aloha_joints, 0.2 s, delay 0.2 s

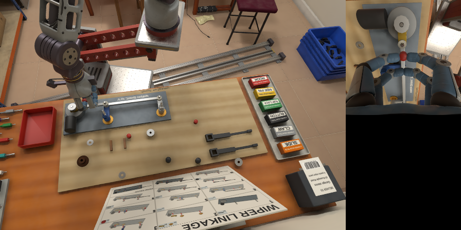R joints 113 31 111 0 38 140, 95 -477 879, 0 0 -100, -29 96 0, 10, tips 18 -13 130, 18 13 130, -18 6 131, -18 -5 131. Torso joints 381. Base. Camera 405 -814 1508, 0 46 -89, 99 11 5
[1.964, 0.546, 1.931, -0.002, 0.668, 2.451, 0.08, 0.018, -0.013, 0.130, 0.018, 0.013, 0.130, -0.018, 0.006, 0.131, -0.018, -0.005, 0.131, 0.381, 0.000, 0.000, 0.000]

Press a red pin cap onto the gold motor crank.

[1.975, 0.562, 1.917, 0.000, 0.660, 2.439, 0.00, 0.018, -0.005, 0.126, 0.018, 0.001, 0.123, -0.018, -0.007, 0.122, -0.018, 0.007, 0.123, 0.381, 0.000, 0.000, 0.000]
